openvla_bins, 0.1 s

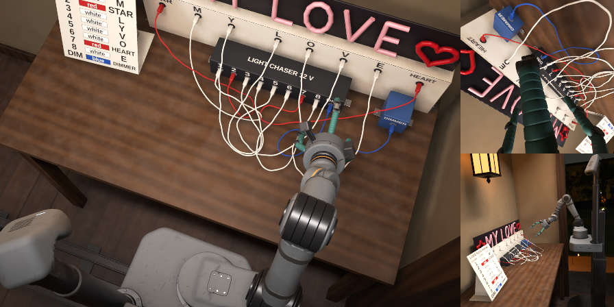R 267 -81 1422, 23 -52 82, -17 81 56, 128. Base. Camera 1522, -1 -36 -93

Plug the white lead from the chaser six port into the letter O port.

done
